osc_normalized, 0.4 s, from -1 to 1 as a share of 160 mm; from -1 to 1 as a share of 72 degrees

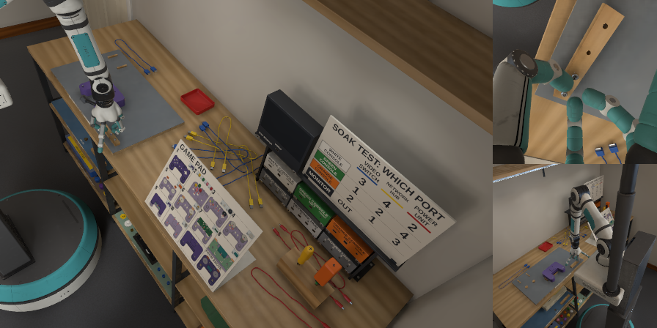R 434 -139 864, 0 0 -100, 88 -47 0, 16, tips 0 -16 133, 112 -36 129, 10 13 133, -10 13 133, -112 -37 129. Base. Camera 40 -1109 1983, 51 37 -78, 73 -66 17

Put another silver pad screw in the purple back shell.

[0.000, 0.004, -0.137, 0.001, 0.003, -0.009, 0.79, 0.000, 0.000, 0.000, 0.000, 0.000, 0.000, 0.000, 0.000, 0.000, 0.000, 0.000, 0.000, 0.000, 0.000, 0.000, 0.000, 0.000, 0.000]
